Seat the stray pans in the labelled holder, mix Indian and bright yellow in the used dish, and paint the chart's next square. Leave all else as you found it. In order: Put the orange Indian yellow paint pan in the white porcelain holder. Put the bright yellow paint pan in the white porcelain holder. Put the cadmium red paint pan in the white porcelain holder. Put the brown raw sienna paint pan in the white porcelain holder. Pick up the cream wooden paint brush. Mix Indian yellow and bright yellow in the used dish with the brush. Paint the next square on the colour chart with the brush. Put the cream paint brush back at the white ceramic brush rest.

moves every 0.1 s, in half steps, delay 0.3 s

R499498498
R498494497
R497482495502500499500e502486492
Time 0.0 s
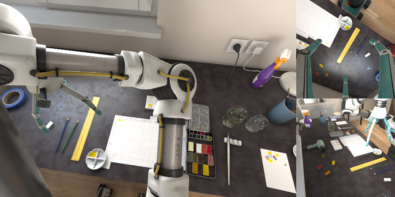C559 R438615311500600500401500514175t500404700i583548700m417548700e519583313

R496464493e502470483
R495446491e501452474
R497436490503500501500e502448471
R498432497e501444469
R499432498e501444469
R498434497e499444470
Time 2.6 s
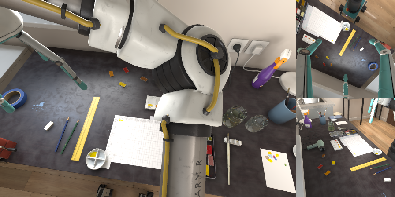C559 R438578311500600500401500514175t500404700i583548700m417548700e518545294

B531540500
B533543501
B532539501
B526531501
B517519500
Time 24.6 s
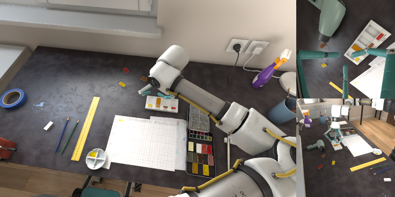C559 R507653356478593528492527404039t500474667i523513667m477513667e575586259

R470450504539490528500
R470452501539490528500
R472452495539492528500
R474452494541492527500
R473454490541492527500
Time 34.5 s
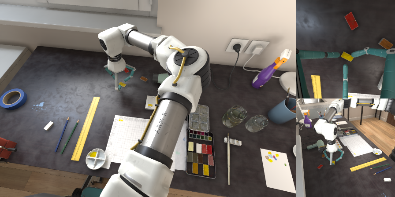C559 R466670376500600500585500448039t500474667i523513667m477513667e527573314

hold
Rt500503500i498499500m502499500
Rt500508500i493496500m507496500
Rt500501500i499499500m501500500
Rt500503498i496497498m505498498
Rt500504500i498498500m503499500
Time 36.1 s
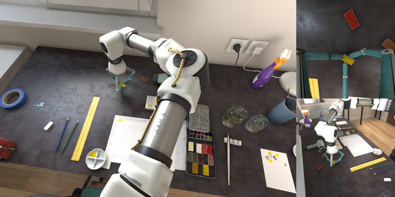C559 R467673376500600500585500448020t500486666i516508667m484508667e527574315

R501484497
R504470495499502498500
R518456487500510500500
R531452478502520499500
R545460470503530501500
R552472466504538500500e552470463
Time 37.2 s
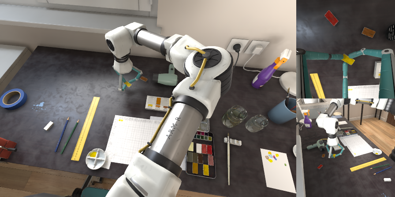C559 R477664370500600503569502428019t500486666i516508667m484508667e539566306

R547496469505544497500
R547498469505544497500
R548498468505544497500
R547498466505544497500
R548496468506544494500
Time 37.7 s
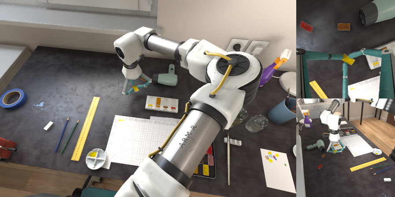C559 R488664363503600507542505409019t500486666i516508667m484508667e548563298

R548498468504544495500e526490469
R548500468504544495500
R547504469504538495500
R543510471502532496500
R532516479501522497500
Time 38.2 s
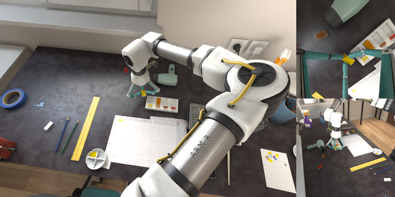C559 R500664357509599510510509401019t500486666i516508667m484508667e555561291

R520520486502514499500
R509516492
hold
hold
R498500497
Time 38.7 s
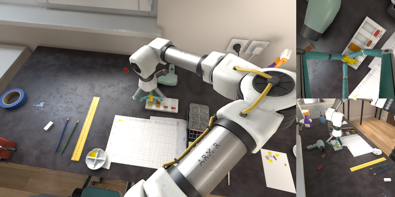C559 R508667352512599510491511401019t500486666i516508667m484508667e558562287

hold
hold
hold
hold
hold
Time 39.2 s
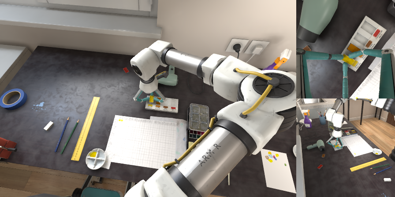C559 R508668352512599510490511401019t500486666i516508667m484508667e558563287

R498496501
R497498502
hold
R497502499
R499504498
R499504498
R496502498
R494500497
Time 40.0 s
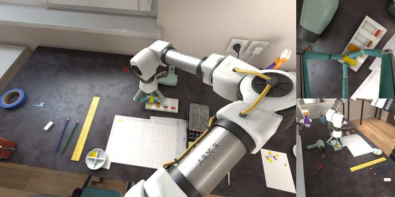C559 R508668352512599510491511401019t500486666i516508667m484508667e558563287

R493500495500500504500
R494500494501498509500
R497500495499498514500
R499500498497498515500
R500502500492500514500m505499498
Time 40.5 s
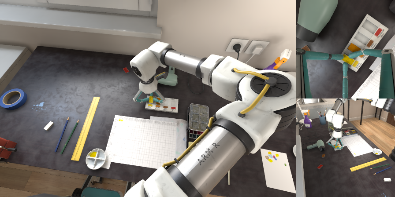C559 R507669352511599510490511401019t500486666i516508667m484508667e559564287

R498502501488500511500
hold
hold
hold
hold
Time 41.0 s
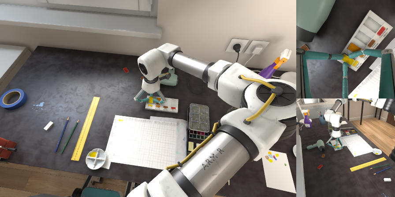C559 R507670351501600505490505401019t500486666i516508667m484507667e561567285

R499498498i497499499m503499499
Rt500499500i500500501m500500501
Ri501501500m499501500
Rt500498500i502501500m498501500
Rt500497500i503502499m497502499
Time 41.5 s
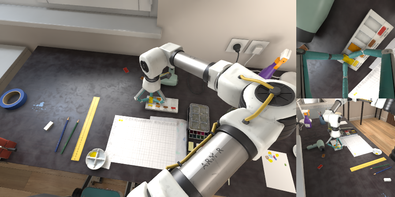C559 R507670351500600504490504401019t500486666i516508667m484508667e561567285

Rt500495501i502502500m498502500
Rt500495501
hold
hold
Rt500499501
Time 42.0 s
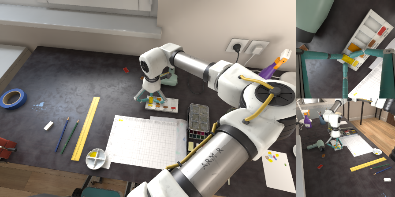C559 R507670351500600504490504401027t500482666i518510667m482510667e561567285

R496488500
R495476503
R485466518497496499500t500495500i505503500m495503500
R470462540494488501500e466486541
R450468566493480500500
R436480585496470500500i501501500
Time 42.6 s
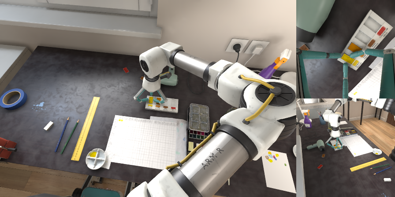C559 R506668352500600504490504401029t500479668i518510667m482510667e560566285

R427490598497464499500
R425494601500462500500
R422496605502460499500
R421496603503460501500
R423498602503460501500
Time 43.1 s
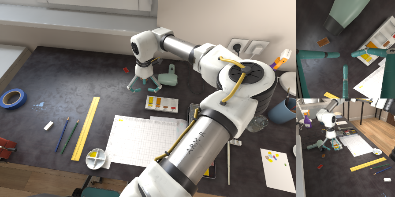C559 R495664368500600499509499400040t500474668i523513667m477513667e545566302

R423500602503460501500
R427502598502464499500
R434508589502470499500
R450516566502478499500
R467522540
